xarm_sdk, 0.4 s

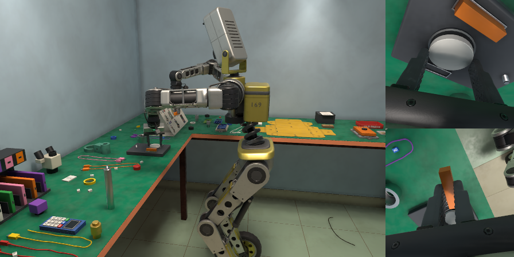R 389 -238 198, 0 0 -100, -96 26 0, 13. L 474 -62 50, 11 -31 -94, 94 33 0, 55. Base. Camera -48 1373 540, 20 -94 -26, -98 -20 -1
right.set_servo_cartesian([388.9, -237.7, 197.7, 179.9, 0.1, -105.4])
right.set_gripper_position(98)
left.set_servo_cartesian([474.0, -62.0, 49.9, -180.0, 19.5, 109.6])
left.set_gripper_position(429)
base.move(0.0, 0.0, 0.0)

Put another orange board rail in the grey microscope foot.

right.set_servo_cartesian([389.0, -237.8, 197.7, 179.9, 0.2, -105.4])
right.set_gripper_position(0)
left.set_servo_cartesian([474.0, -62.0, 44.9, -180.0, 19.5, 109.6])
left.set_gripper_position(352)
base.move(0.1, 0.0, 0.0)
